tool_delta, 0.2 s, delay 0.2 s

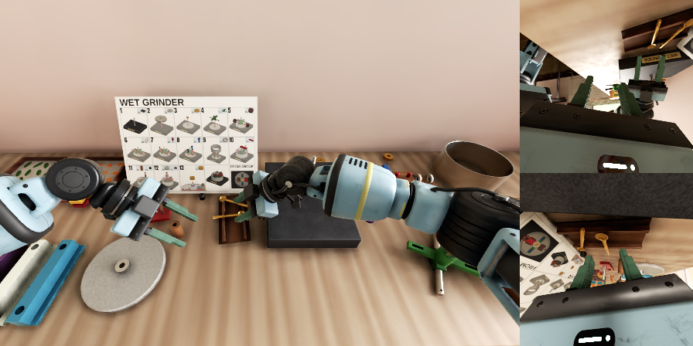R -57 493 369, -65 75 12, 12 26 -96, 46. L -157 410 253, 73 68 -6, 31 -26 91, 46. Base. Head 0 44. Camera 556, 0 69 72, 100 0 0

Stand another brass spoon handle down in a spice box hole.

R499500529500500500471 L500500500 E500500
